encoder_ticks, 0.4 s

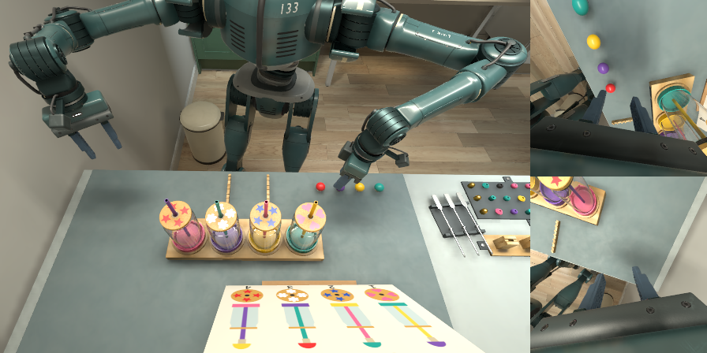R joints 77 58 -60 101 87 -99 -5, 482 -288 234, 12 13 -98, 71 -70 0, 48. L joints 97 76 -105 125 -86 75 -56, 354 277 133, 0 -17 -99, 97 -24 4, 44. Torso joints 416. Base. Camera 770 156 726, -52 -11 -84, -24 97 2
2922,2706,1365,3192,3042,917,1993,48,3153,2909,855,3468,1065,2904,1409,44,416,0,0,2048

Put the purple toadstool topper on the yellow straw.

2922,2706,1365,3192,3042,917,1994,48,3106,2868,795,3568,835,2977,1566,44,416,0,0,2048
